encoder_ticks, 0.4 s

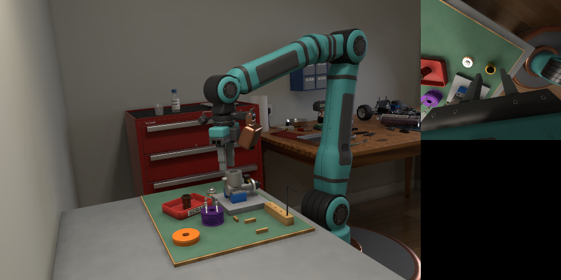R joints -14 -16 121 0 75 -119, 470 105 82, 0 0 -100, -73 -69 0, 40. Camera 803 1072 372, -28 -94 -20, -95 30 -8
1885,1866,3424,2050,2900,694,40

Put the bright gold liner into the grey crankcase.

1884,1873,3450,2050,2867,694,40
